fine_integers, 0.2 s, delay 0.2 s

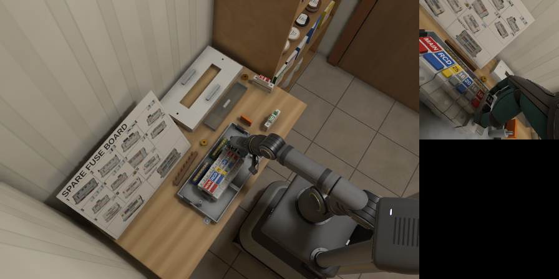R 404 57 78, -1 -1 -100, 100 -1 -1, 26, tips 12 12 105, 13 64 105, 6 38 53. Base. Camera 249 482 1290, 19 -31 -93, -81 -58 3
40362,5677,7843,22274,22130,-206,2620,1248,1183,10452,1308,6373,10518,550,3755,5288,0,0,0

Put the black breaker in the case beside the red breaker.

40286,5781,6085,22249,22148,-180,1119,1361,2953,10148,1474,4716,10135,553,3757,5278,-1,-4,-1
